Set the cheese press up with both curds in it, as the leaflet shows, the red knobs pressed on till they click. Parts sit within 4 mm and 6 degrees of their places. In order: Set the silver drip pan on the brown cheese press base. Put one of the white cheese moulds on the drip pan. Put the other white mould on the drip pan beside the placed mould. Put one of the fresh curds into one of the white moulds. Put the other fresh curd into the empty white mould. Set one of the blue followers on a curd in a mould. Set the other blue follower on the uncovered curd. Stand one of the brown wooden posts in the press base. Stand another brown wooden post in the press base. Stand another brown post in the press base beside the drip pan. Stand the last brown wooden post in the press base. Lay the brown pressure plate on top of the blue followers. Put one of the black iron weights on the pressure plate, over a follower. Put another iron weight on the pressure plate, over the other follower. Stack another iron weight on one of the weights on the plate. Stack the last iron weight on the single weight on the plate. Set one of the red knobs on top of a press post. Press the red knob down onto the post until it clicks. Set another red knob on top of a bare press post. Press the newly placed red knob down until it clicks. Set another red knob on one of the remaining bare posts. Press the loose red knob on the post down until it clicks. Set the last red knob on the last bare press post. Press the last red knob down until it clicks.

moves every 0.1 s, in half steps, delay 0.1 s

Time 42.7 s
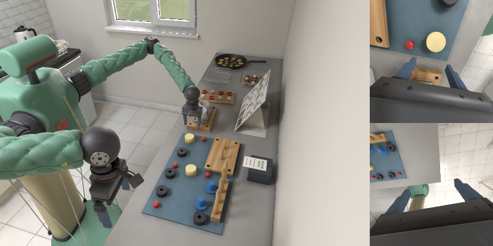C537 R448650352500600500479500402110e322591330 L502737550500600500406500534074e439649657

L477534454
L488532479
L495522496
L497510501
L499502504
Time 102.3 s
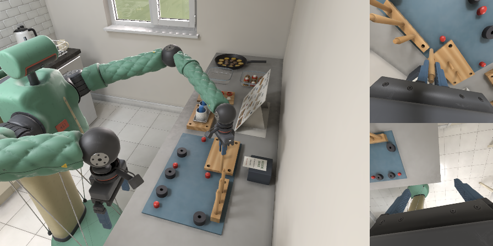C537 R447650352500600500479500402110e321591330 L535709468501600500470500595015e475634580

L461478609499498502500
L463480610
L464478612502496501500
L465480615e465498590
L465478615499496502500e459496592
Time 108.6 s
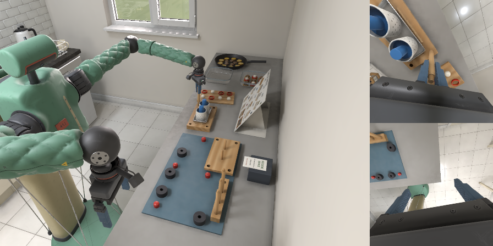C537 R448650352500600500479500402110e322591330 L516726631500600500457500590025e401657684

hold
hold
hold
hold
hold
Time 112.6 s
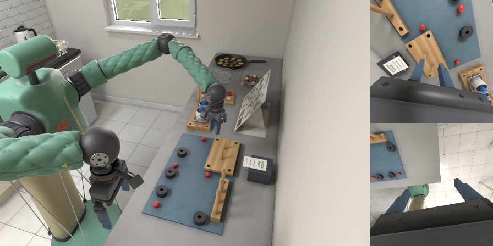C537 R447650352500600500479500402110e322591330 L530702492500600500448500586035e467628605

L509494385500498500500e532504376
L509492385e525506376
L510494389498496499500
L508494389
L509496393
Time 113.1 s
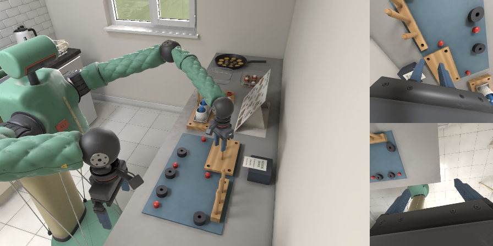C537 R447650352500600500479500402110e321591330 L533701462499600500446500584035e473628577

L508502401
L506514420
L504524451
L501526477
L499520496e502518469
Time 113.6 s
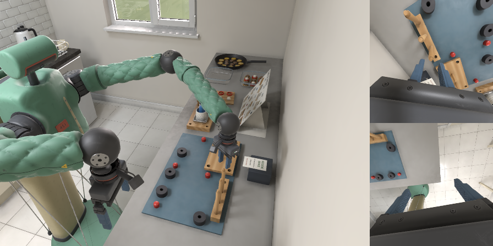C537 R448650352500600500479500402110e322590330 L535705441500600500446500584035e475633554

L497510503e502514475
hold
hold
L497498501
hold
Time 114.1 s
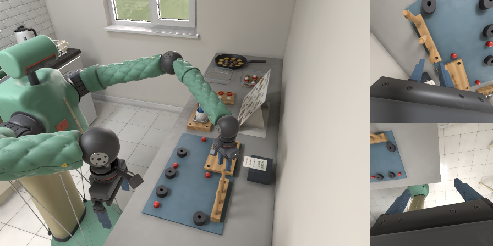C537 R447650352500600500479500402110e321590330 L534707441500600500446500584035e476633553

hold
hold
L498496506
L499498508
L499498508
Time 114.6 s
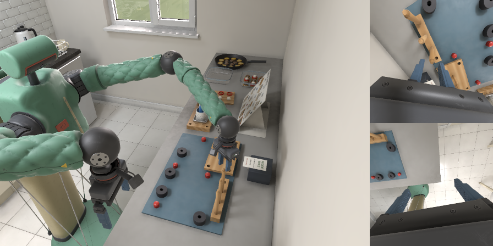C537 R447650352500600500479500402110e321590330 L535708441500600500446500584035e476633553

hold
hold
L497502501
L496510501
L497534501
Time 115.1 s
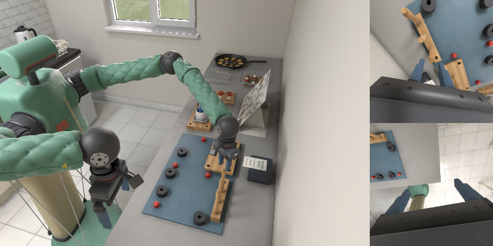C537 R447650352500600500479500402110e321590330 L535709441500600500446500584035e476634554

L497554501
L499568504
L499562504
L499546504
L497522503
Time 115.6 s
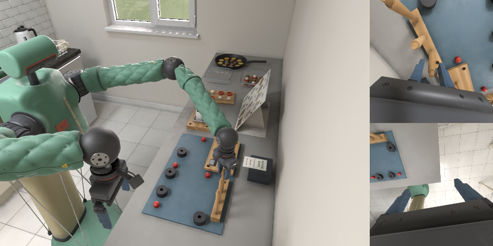C537 R448650352500600500479500402110e322590330 L535723441500600500446500584035e477641553

L497504503
hold
hold
L499498502500500500475
hold
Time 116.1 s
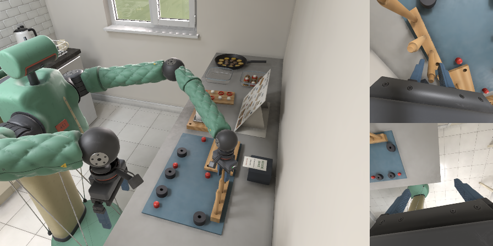C537 R447650352500600500479500402110e321591330 L534725441500600500446500584035e477643553

hold
hold
hold
hold
L497496503501500498493
hold
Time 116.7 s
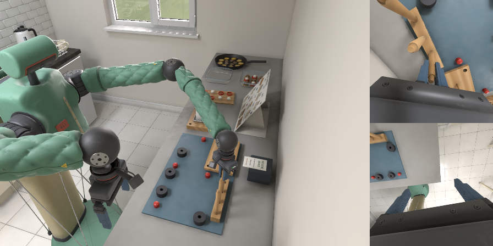C537 R447650352500600500479500402110e321590330 L535725441500600500446500584015e477643553

hold
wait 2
L499494504
L499488504
L499474502
L497458501
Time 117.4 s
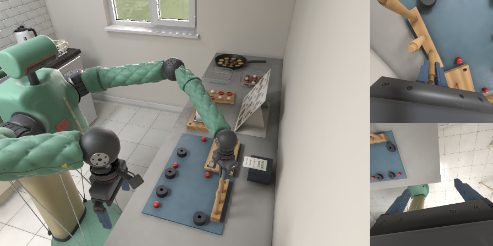C537 R447650352500600500479500402110e321590330 L535724441500600500446500584015e477642553

L496438505e494478485
L497422514
L500416536
L500422561
L502434587
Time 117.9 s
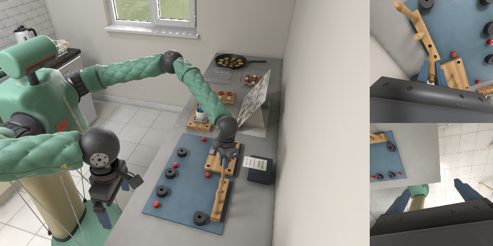C537 R447650352500600500479500402110e321590330 L535708446501600500446500584015e476634556

L501450602499500502500
L503466611e493492578
L504476613e491494577
L503482615e488496578
L501488614e486504580
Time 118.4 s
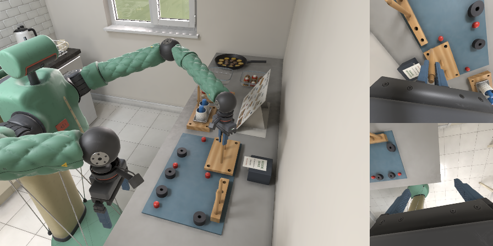C537 R447650352500600500479500402110e321590330 L536698472500600500446500584015e473627580

L501490616e484508579
L502494619e481512580
L505498618e481512576
L504502620e479514573
L503502615e476514570
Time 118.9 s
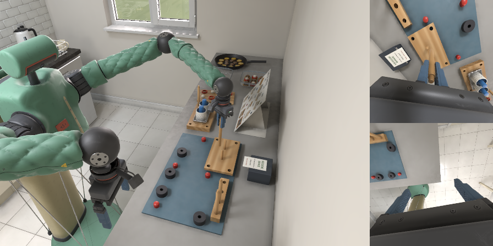C537 R447650352500600500479500402110e321591330 L537697502500600500446500584015e467627605

L503502617
L501502616
L503502617
L503502615e471518560
L503504615e468514557
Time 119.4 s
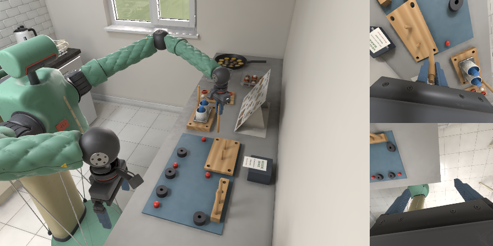C537 R447650352500600500479500402110e321591330 L538698532500600500446500584015e457630627

L503504615e469516553
L503504617e466522556
L503502615e468520550
L503504617e467520548
L503502617e466520545
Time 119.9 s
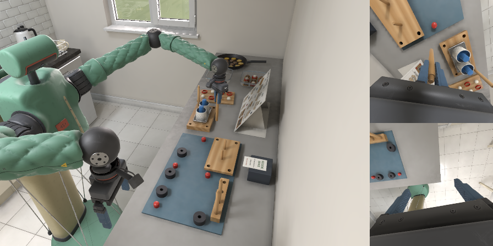C537 R447650352500600500479500402110e321591330 L540700561500600500446500584015e446634645

L503502617e466522543
L503502615e471520537
L503504615e469520536
L501504614e470518532
L501504616e471518530
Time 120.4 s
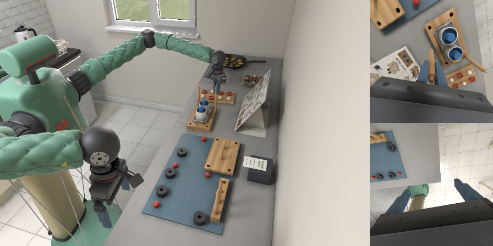C537 R447650352500600500479500402110e322591330 L541701591500600500446500584015e435639659

L502508613e475516525
L503514609
L503524596
L502534583
L500540551
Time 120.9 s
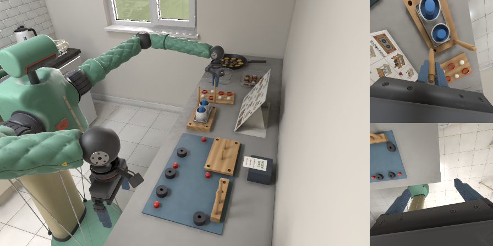C537 R447650352500600500479500402110e322591330 L542706619500600500446500584015e425644668

L498538525
L498524506
L496510499
hold
L497496497
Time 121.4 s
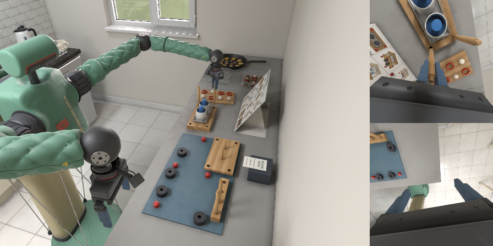C537 R448650352500600500479500402110e322591330 L542714624500600500446500584015e424648670

hold
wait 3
L497496497
L496494494
L497494495
hold
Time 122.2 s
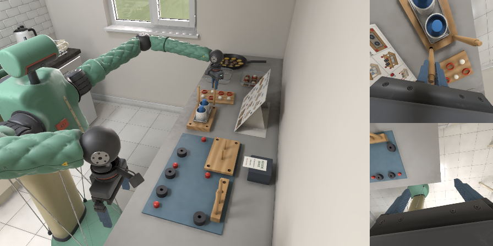C537 R448650352500600500479500402110e322591330 L542714623500600500446500584015e424648670

hold
hold
L496496499
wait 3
L498500499
L498506499
L496516499
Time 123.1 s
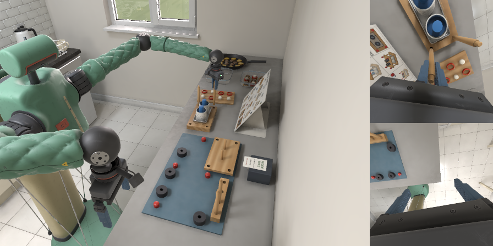C537 R448650352500600500479500402110e322591330 L542714623500600500446500584015e424648670

L496524499
L498528499e517500487
L498530499
L497528497
L496530499
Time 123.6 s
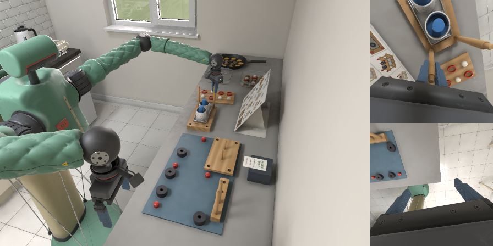C537 R448650352500600500479500402110e322591330 L542722623500600500446500584015e425649669

L496522499
L498512499
hold
hold
hold
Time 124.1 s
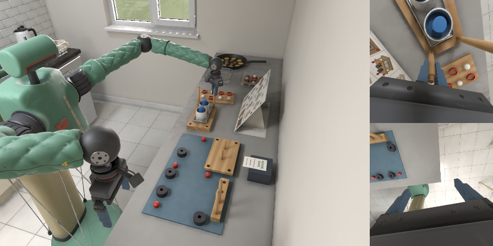C537 R447650352500600500479500402110e322591330 L542726623500600500446500584015e425650669

L496500499500500500517
hold
hold
L498494499
hold
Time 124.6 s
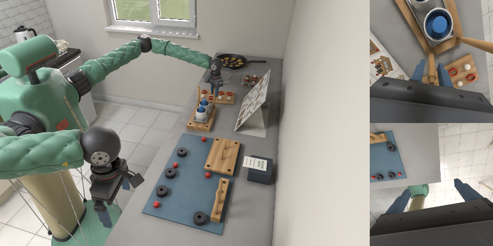C537 R448650352500600500479500402110e322591330 L542727623500600500446500584032e425650669

hold
hold
hold
L498494499
L498488499
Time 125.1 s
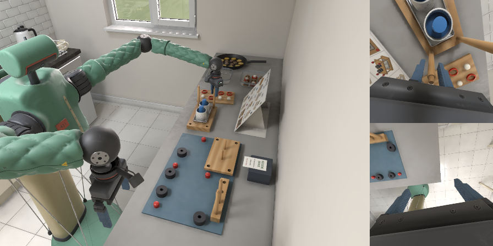C537 R448650352500600500479500402110e322591330 L542726623500600500446500584032e425650669

L496472499
L496456499
L496440499
L497430497
L496434486
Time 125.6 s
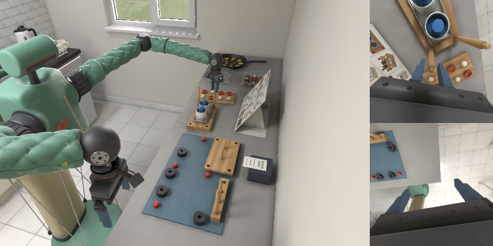C537 R448650352500600500479500402110e322591330 L542717623500600500446500584032e424649670

L496440467e519476481
L495458439e528474474
L492472411e536480468
L490484391e543482462
L491490383e549484455
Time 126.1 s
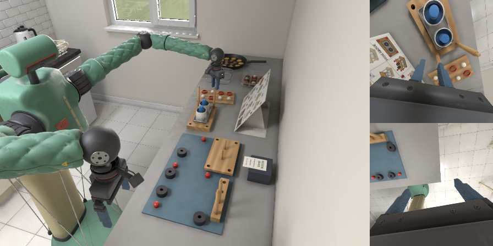C537 R448650352500600500479500402110e322591330 L542706609500600500446500584032e427644667

L489492382e553484450
L489494382e554482446
L490494379
L490494379
L490494380
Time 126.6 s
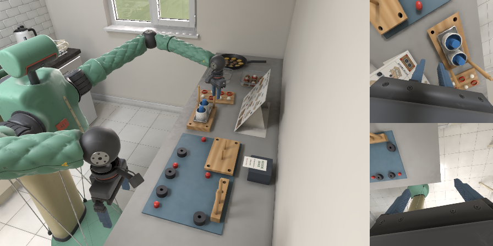C537 R448650352500600500479500402110e322591330 L540705578500600501446500584032e437639656

L489492382e557484431
L489494382e553480429
L490492380e556482422
L491494383e553490423
L491494383498500499503e556492415
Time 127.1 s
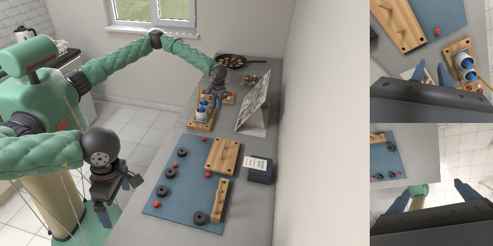C537 R448650352500600500479500402110e322591330 L538704547500600501446500584032e449634641

L491494383e552490414
L491494383
L490492385
L490492380
L491494383e545496397
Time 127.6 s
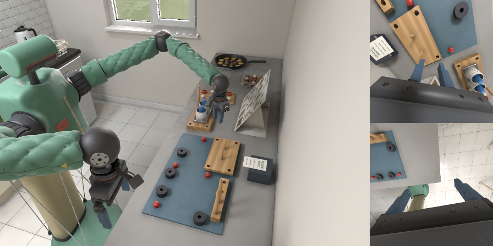C537 R447650352500600500479500402110e321591330 L536703516500600500446500584035e461631621

L492496387e542496394
L491492383e539498391
L490494387e534502393
L490494385
L490494385
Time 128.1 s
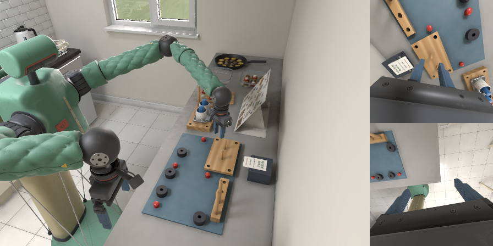C537 R447650352500600500479500402110e321591330 L534703486500600500446500584035e470628597

L490494385
L491494383
L491492383e515510374
L490492385
L490494387
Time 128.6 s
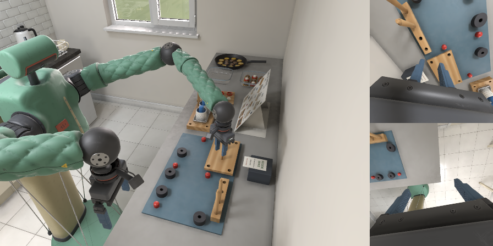C537 R448650352500600500479500402110e321591330 L532702455500600500446500584035e474629571

L489496389
L492504398
L493512415
L495522446e497528421
L498528476
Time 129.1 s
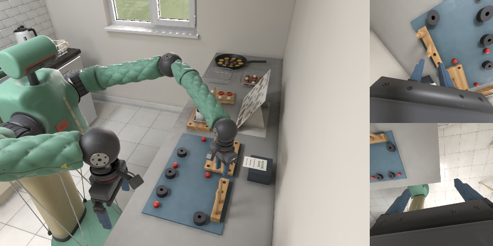C537 R447650352500600500479500402110e322590330 L530703428500600500446500584035e474632545

L499520496
L497512501
L497500503
hold
hold
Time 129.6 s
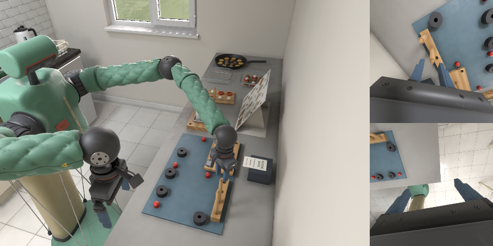C537 R447650352500600500479500402110e321590330 L530708427500600500446500584035e474634541

hold
hold
L499498504
L498498506
L499498508
L499498508
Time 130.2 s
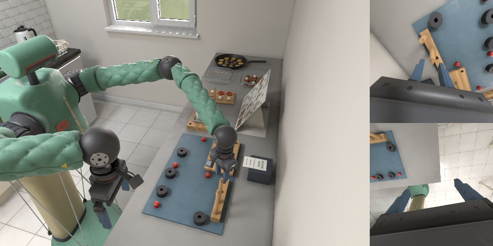C537 R447650352500600500479500402110e321590330 L530708427500600500446500584035e475634541

hold
hold
hold
L497502501
L496510501
L496532501
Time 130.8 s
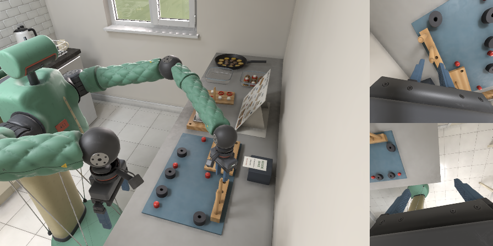C537 R447650352500600500479500402110e321590330 L530708427500600500446500584035e475635541

L497552503
L497568503
L499564504
L499542502
L497520503
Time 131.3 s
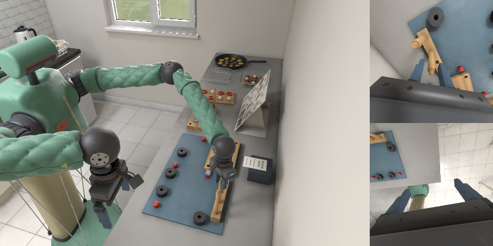C537 R448650352500600500479500402110e322590330 L530722427500600500446500584035e476642541

hold
L497498503
hold
L499496502500500500475
hold
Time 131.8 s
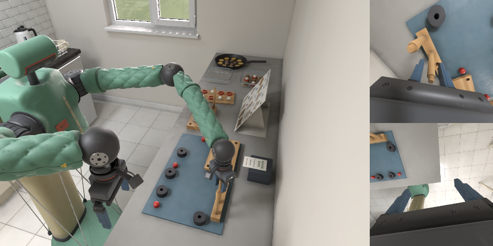C537 R447650352500600500479500402110e321590330 L530725427500600500446500584035e476644541

hold
hold
hold
L497496503500500500493
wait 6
L497496501
hold
hold
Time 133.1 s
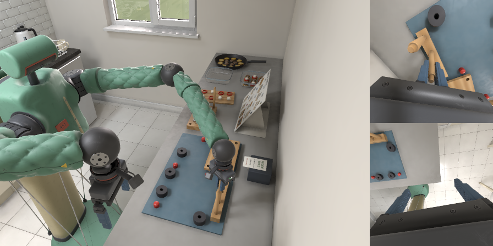C537 R447650352500600500479500402110e321590330 L530725427500600500446500584015e476644540

hold
L499492504
L499488504
L499474504
L497460503
L496444507
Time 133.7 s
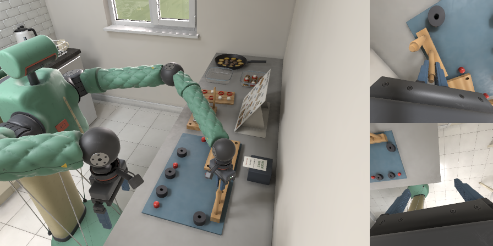C537 R447650352500600500479500402110e321590330 L530723427500600500446500584015e476643541

L494442517e495478496
L489450545
L484464573
L481480599
L479486611
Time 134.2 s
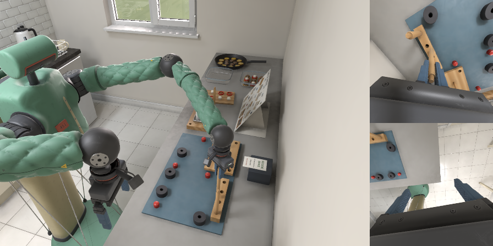C537 R447650352500600500479500402110e322590330 L528712435500600500446500584015e476634550

L477492617
L475494618e493492597
L474494616
L474494616
L475494618
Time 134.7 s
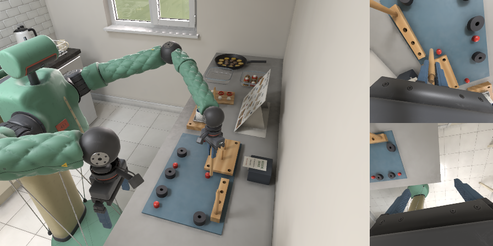C537 R447650352500600500479500402110e321591330 L522710464500600500446501584015e474630579

L476494621e478500596
L476494621e472498594
L475492618
L475494618
L475494616
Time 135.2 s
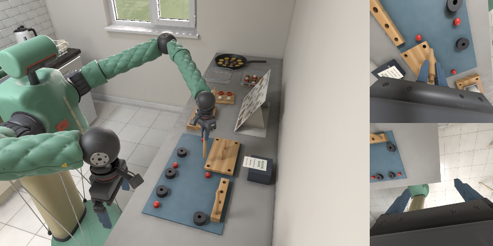C537 R447650352500600500479500402110e321591330 L516709497500600500446501584015e464629614

L477494619e459510590
L477492619e453506588
L475492618e449510588
L474496620e447522588
L475494618e444522585
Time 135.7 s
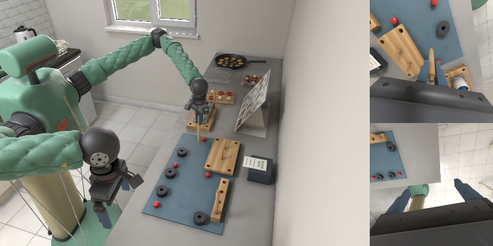C537 R447650352500600500479500402110e322591330 L511708524500600500446500584015e452630635

L475494616e441522579
L475494616e438524576
L475494616e435528573
L475494618e431530572
L478496615e431530567
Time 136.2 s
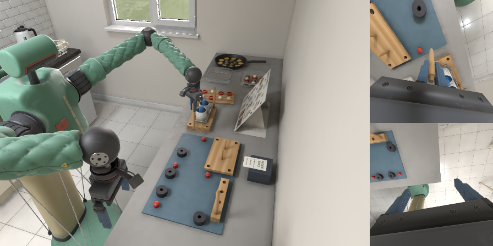C537 R447650352500600500479500402110e322591330 L505707554500600500446500584015e434636658

L478504602
L481514587
L487524557
L493528527
L497522508
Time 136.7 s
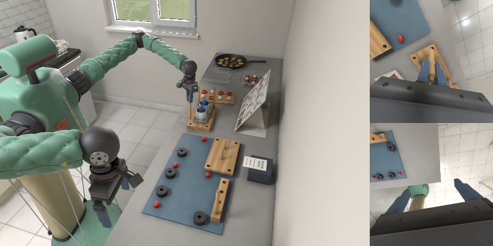C537 R447650352500600500479500402110e322591330 L500710578500600500446500584015e418645674

L497512501
hold
hold
hold
L498496499
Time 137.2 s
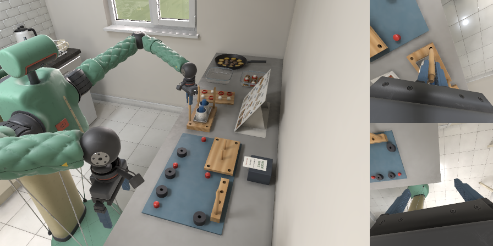C537 R448650352500600500479500402110e322591330 L500713579500600500446500584015e417646674

hold
hold
L499498497
hold
L499496497
